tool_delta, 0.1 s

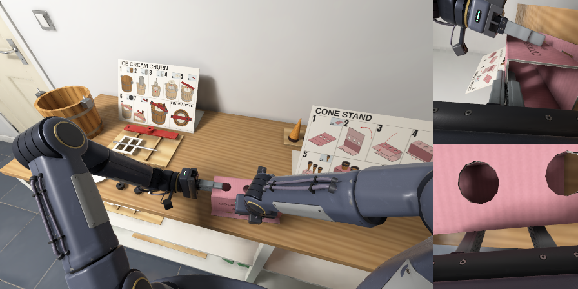R 111 596 289, 3 97 25, 99 1 -14, 60. L 7 543 353, 99 -1 -14, 1 100 -1, 3. Base. Head 9 45. Camera 1438, 0 70 71, 100 0 0

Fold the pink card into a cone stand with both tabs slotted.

R499500498500500500500 L500503500499501502498 B500500500
